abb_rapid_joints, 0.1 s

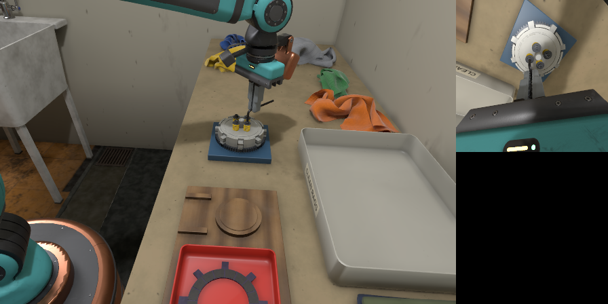R joints 2 7 96 2 77 -22, 726 -12 122, 0 3 -100, -34 94 2, 4. Camera 421 -573 460, 31 73 -61, 93 -37 4
MoveAbsJ [1.6,6.9,95.7,1.6,77.1,-21.6], vmax, fine, tool0;
g_MoveTo 3.8;

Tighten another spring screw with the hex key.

MoveAbsJ [2.3,6.8,96.0,0.7,76.4,11.3], vmax, fine, tool0;
g_MoveTo 0.0;
